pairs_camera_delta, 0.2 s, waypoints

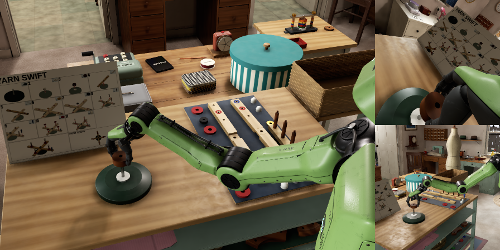R -206 100 1241, 0 79 61, -75 -41 52, 46, tips 16 16 124, 24 78 125, 6 76 125, -10 43 55. Base. Camera 947, 1 -80 -60

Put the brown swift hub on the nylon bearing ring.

position x=+0 y=+11 z=+8 rotation rx=-0.1 ry=-0.2 rz=-0.3 grip=-15 thumb thumb_x=+2 thumb_y=+22 thumb_z=-4 index index_x=-1 index_y=-11 index_z=-1 middle middle_x=+0 middle_y=-10 middle_z=-2 ring ring_x=+0 ring_y=-1 ring_z=+1 | base forward=+0 left=+0 turn_left=+0.0
